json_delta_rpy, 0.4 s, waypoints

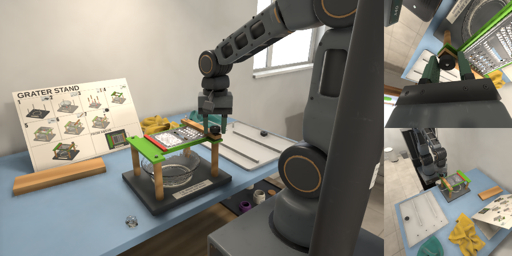R 358 18 1034, 0 0 -100, 64 76 0, 40. Base. Camera -163 477 1305, 76 -55 -36, -59 -81 -2

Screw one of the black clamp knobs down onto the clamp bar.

{"arm": {"position": {"x": 0.0, "y": 0.1, "z": -0.1}, "rotation": {"roll": -0.1, "pitch": 0.4, "yaw": 54.7}}}
